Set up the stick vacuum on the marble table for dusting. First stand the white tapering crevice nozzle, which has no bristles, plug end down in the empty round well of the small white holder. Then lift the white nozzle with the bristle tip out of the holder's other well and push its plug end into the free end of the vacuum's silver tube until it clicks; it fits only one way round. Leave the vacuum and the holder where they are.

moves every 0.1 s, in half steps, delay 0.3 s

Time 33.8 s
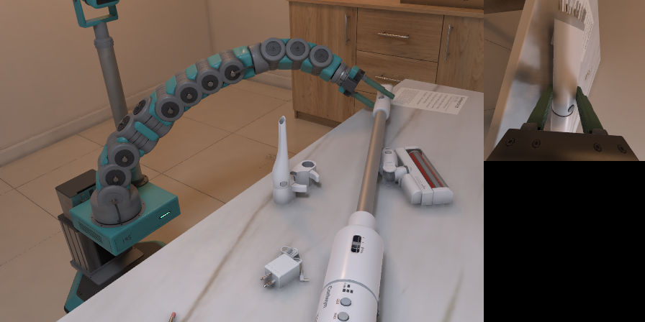C530 R598649570579550464549414486041e482616590

R498496504
R498498504500500500510
R498498504
hold
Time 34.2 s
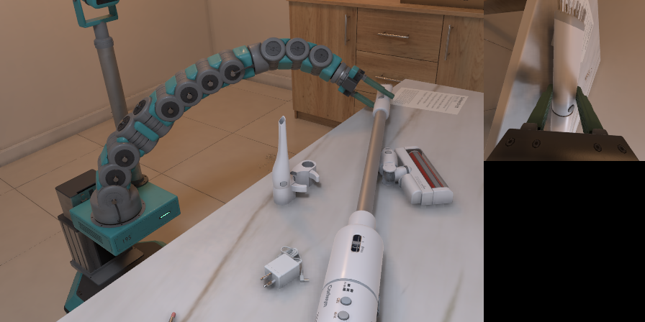C530 R598650571579550464549414486041e482616590

hold
R498498502
hold
R494496502
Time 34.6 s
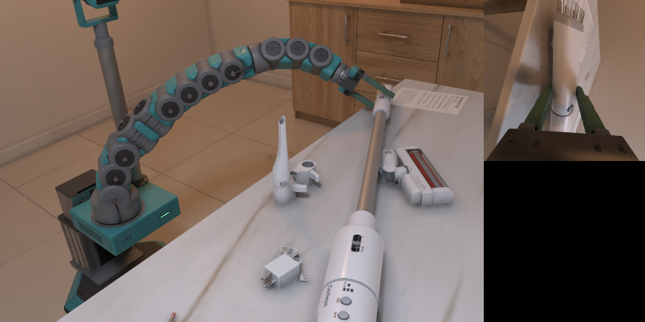C530 R598649571579550464549414486050e482616590

R482488507
R467476512500500500519
R455460518
R447448519
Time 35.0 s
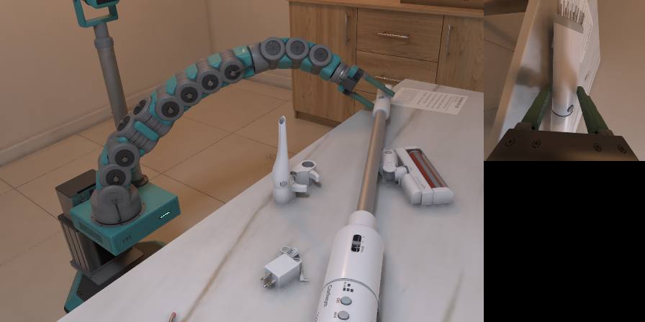C530 R598649572579550464549414486051e481616590

R445446519
R449442513
R457448510
R468464508
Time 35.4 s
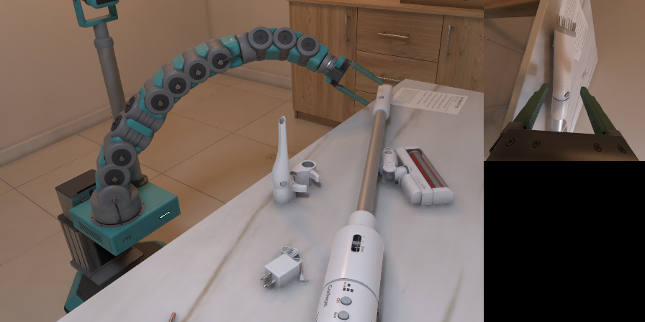C530 R588641576579550464549414486070e473607592

R482480505
hold
hold
hold
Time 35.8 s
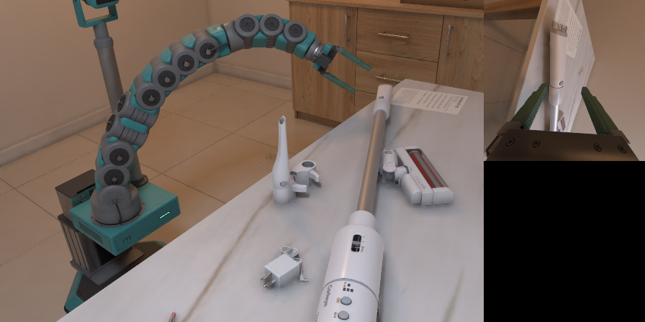C530 R580632578579550464549414486070e464599592

hold
hold
R498496500
hold
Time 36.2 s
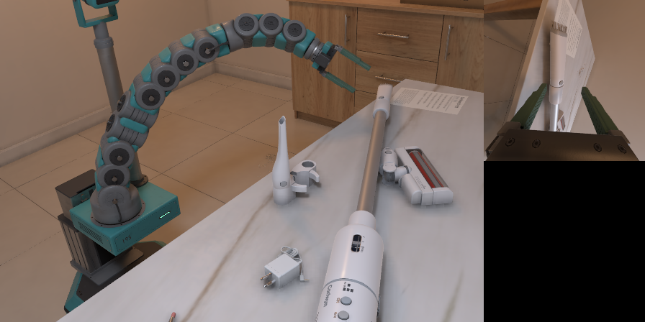C530 R580632578579550464549414486070e464599592

hold
hold
hold
hold
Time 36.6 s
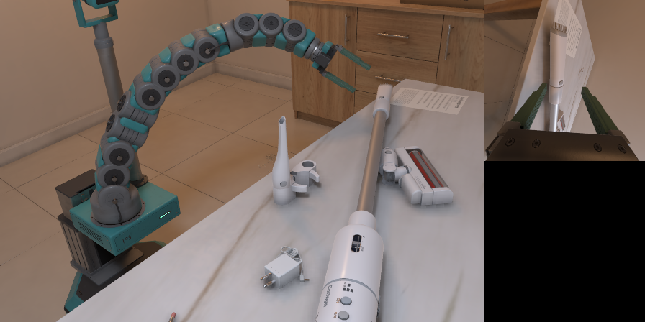C530 R580631578579550464549414486070e464599592

hold
hold
hold
hold
